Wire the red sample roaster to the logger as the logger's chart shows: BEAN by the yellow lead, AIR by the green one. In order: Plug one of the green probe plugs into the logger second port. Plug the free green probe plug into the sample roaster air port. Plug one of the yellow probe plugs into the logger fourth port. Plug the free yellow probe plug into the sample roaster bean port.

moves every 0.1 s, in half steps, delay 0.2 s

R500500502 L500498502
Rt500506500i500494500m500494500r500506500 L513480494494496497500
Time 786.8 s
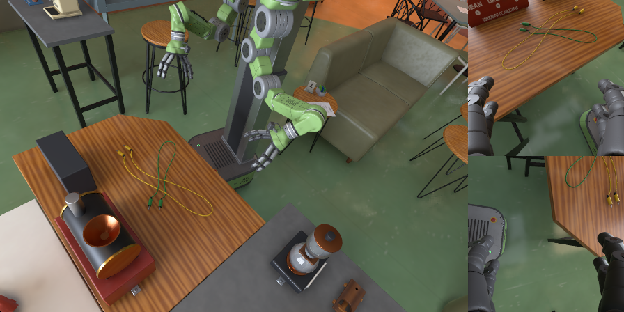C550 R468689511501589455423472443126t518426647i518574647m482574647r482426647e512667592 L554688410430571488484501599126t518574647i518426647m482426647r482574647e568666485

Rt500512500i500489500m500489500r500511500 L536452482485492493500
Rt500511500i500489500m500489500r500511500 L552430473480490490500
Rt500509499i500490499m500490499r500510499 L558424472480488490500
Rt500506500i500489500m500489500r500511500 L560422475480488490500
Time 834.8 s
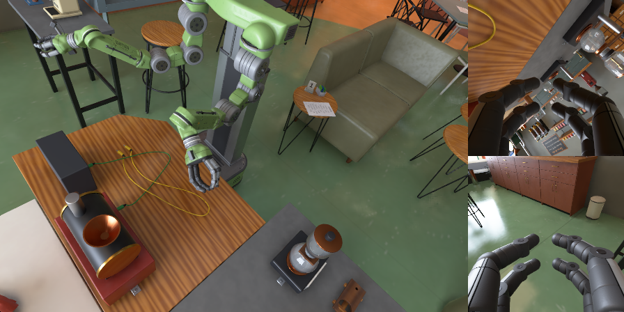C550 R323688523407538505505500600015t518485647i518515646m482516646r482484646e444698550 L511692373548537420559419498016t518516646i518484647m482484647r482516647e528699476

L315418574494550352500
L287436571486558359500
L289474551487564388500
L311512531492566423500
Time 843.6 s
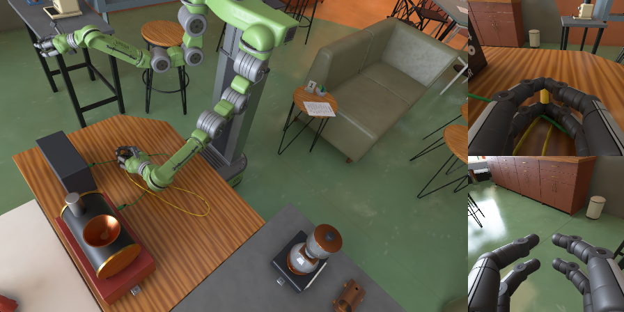C550 R323688523407538505505500600015t518485647i518515646m482516646r482484646e444698550 L427729422429530563567501575000t518503646i518494648m482491647r482507646e514694445

Lt500466474i500550454m500547461r500455461
Lt500466473i500551453m500548459r500454460
Lt500465472i500551451m500549458r500453458
Li500552450m500549457r500453457
Lt500464471i500553449m500550456r500452456
Lt500464470i500553447m500550454r500452454
Lt500463469i500554446m500551453r500451453
Li500554445m500552452r500451452
Lt500463468i500554444m500552451r500450451
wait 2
L504496503t500463469
L504490503
L504482503500494500500
L503480505498484502500
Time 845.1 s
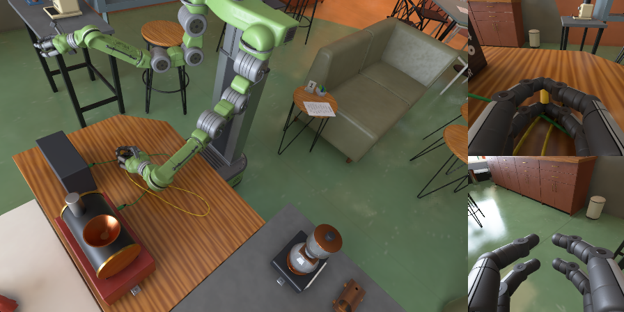C550 R323688523407538505505500600015t518485647i518515646m482516646r482484646e444698550 L427728422429531563567500575000t518502645i518494648m482491647r482507646e514694445

L501476506497476504500
L498472508495468505500
L494472509495464503500
L488476510495464503500
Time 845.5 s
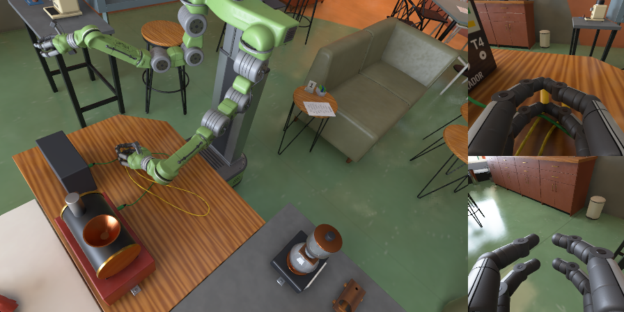C550 R323688523407538505505500600015t518485647i518515646m482516646r482484646e444698550 L427723423419531550554503584000t518502645i518494648m482491647r482507646e521699455

L482480511495464505500
L479482512495464505500
L479484514495464503500
L477486514493464503500
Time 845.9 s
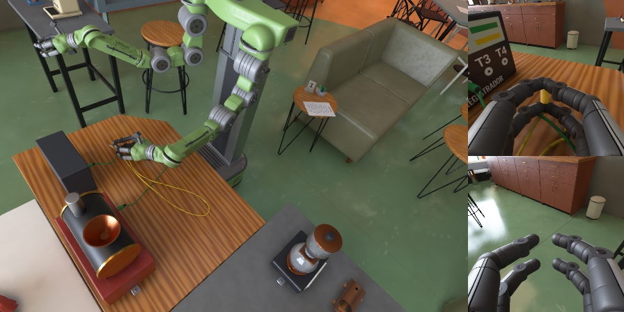C550 R323688523407538505505500600015t518485647i518515646m482516646r482484646e444698550 L423719424408530526530507595000t518502645i518494648m482491647r482507646e528704469

L475488514493462503500
L475490516493462503500
L475490516494464501500
L473490513494464501500
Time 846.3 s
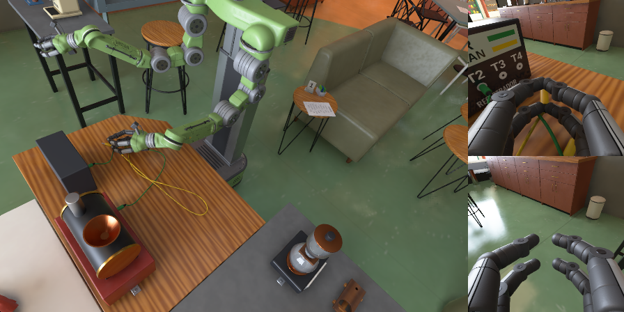C550 R323688523407538505505500600015t518485647i518515646m482516646r482484646e444698550 L417717426405530499503512599000t518502645i518494648m482491647r482507646e532706480

L473490511494462501500
L473494513494462501500
L473494513494464499500e491488517
L471494513492464498500e482494511
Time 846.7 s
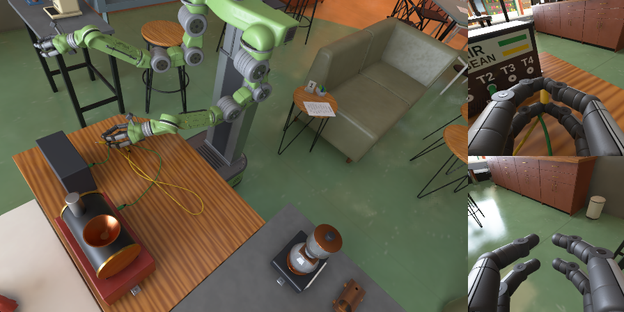C550 R323688523407538505505500600015t518485647i518515646m482516646r482484646e444698550 L411715428408529473477516596000t518502645i518494648m482491647r482507646e534704486

L471496511492462498500
L469498510492462498500
L474506507494462497500
L479512502494462497500
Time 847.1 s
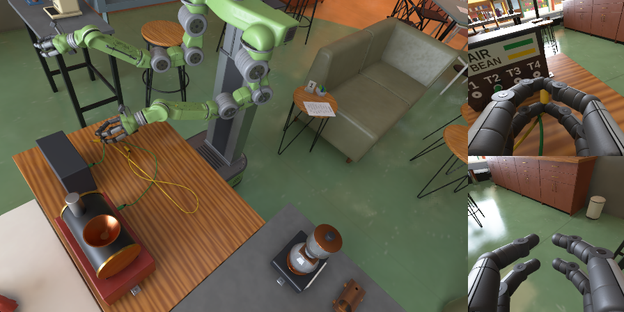C550 R323688523407538505505500600015t518485647i518515646m482516646r482484646e444697550 L406715430417529452457521588000t518502645i518494648m482491647r482507646e531703488

L486518497494466499500
L493520497494474499500
L498514498498484500500
hold
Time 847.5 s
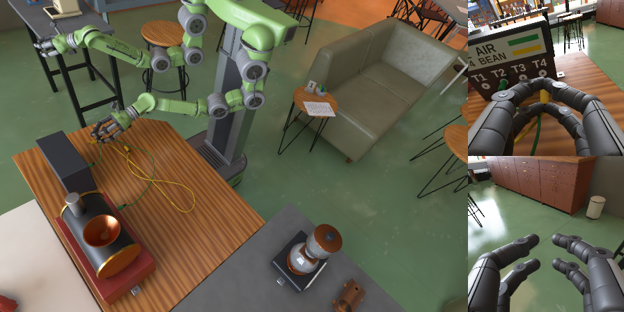C550 R323688523407538505505500600015t518485647i518515646m482516646r482484646e444698550 L401718430433527431436525572000t518502645i518494648m482491647r482507646e519706489

L502500498500498500500
hold
hold
L493496493505500495500
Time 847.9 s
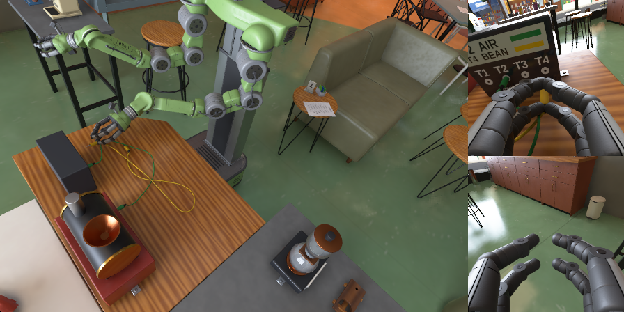C550 R323688523407538504505500600015t518485647i518515646m482516646r482484646e444698550 L401719430435527429434525570000t518502645i518494648m482491647r482507646e518707489

L483494482510500490500
L469490470513500486500
L462492462515498485500
L469492470
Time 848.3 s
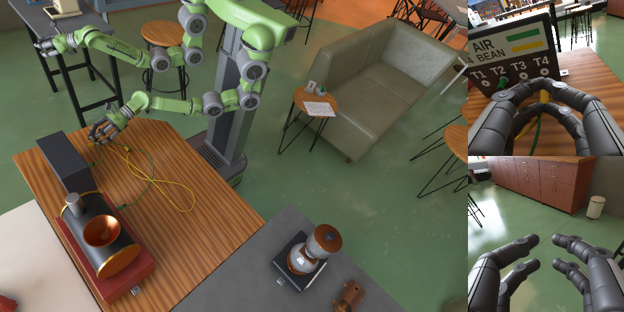C550 R323688523407538504505500600015t518485647i518515646m482516646r482484646e444698550 L397719426437535431435526572000t518502645i518494648m482491647r482507646e512703487

L481496482505500497500
L492498490
L495494493
L497498493
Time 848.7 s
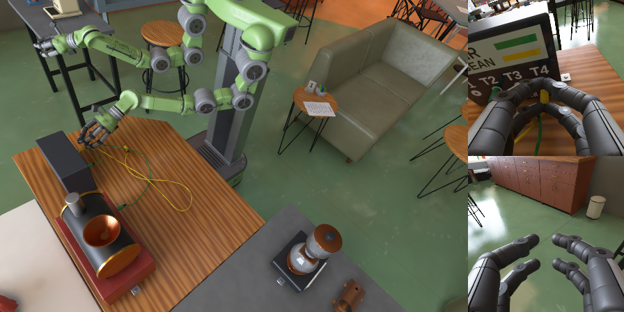C550 R323688523407538504505500600015t518485647i518515646m482516646r482484646e444698550 L392718421439541432436525572000t518502645i518494648m482491647r482507646e505698484

L495498493
L493500493
L494498491
L490498488
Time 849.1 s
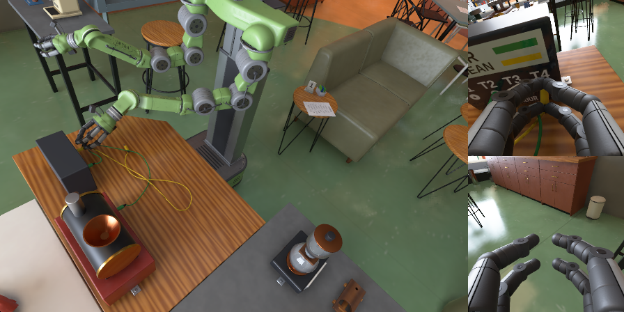C550 R323688523407538504505500600015t518485647i518515646m482516646r482484646e444698550 L391718420439541432436525572000t518502645i518494648m482491647r482507646e504698483

L489500486
L487498483
L483498481
hold
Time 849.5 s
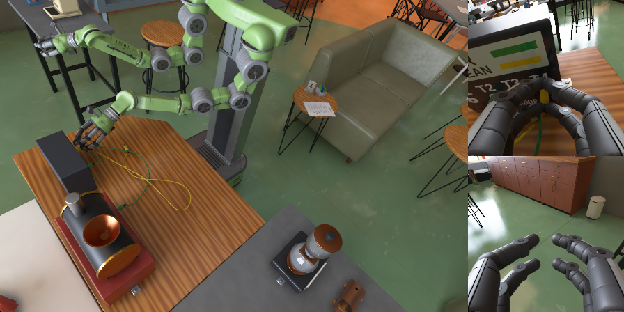C550 R323688523407537504505500600015t518485647i518515646m482516646r482484646e444698550 L389718419440541432436525572000t518502645i518494648m482491647r482507646e501696482

hold
hold
hold
L495500493
L500500498
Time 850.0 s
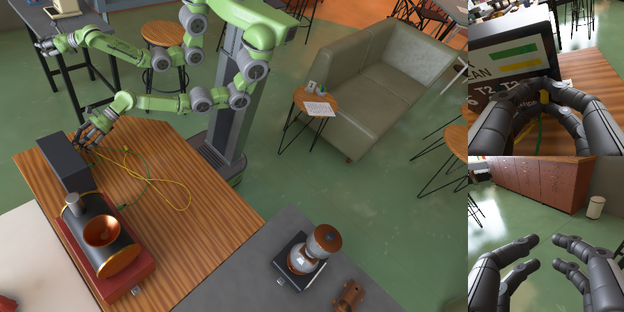C550 R323687524407537504505500600015t518485647i518515646m482516646r482484646e444697550 L389718418440542432436525572000t518502645i518494648m482491646r482507646e500696481

L502500500
L504500501
hold
hold
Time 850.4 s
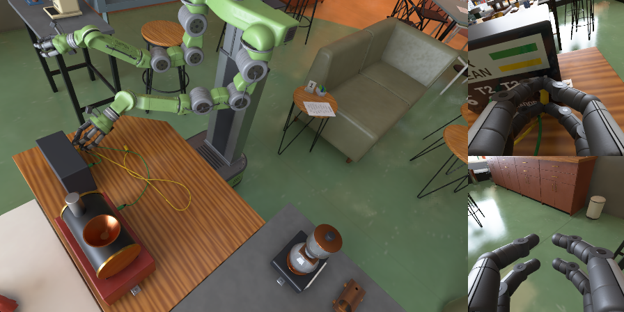C550 R323688523407538505505500600015t518485647i518515646m482516646r482484646e444698550 L389718418440541432436525572000t518502645i518494648m482491647r482507646e501696482

Lt500464470i500554445m500551452r500451452
Lt500473480i500545462m500543467r500460468
Lt500495494i500518487m500518489r500484490
Lt500511501i500494498m500497500r500506500
